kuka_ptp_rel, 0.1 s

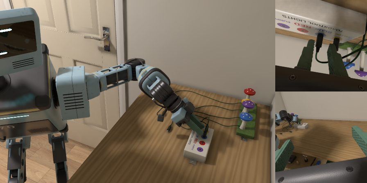R joints 107 60 -30 131 -63 42 -8, 406 -111 316, 23 97 -7, 97 -22 11, 110. L joints -45 53 93 126 -131 71 -121, 305 707 69, 43 65 -63, -83 55 0, 26. Torso joints 250. Base. Camera 921 326 685, -82 18 -55, 21 98 1

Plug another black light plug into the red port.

L: PTP_REL {A1 0.72, A2 -0.58, A3 2.96, A4 -0.11, A5 4.86, A6 4.12, A7 1.62}
